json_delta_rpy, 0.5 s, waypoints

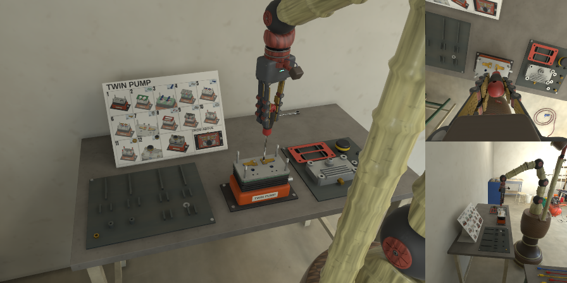R 503 133 1085, 1 0 -100, 38 -93 0, 32. Base. Camera -275 417 1582, 80 -12 -59, -15 -99 0

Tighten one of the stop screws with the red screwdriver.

{"arm": {"position": {"x": 3.3, "y": 2.1, "z": -1.7}, "rotation": {"roll": 0.9, "pitch": -0.1, "yaw": -67.5}, "grip": 0.17}, "base": {"forward": 0.1, "left": -0.1, "turn_left": 0.0}}
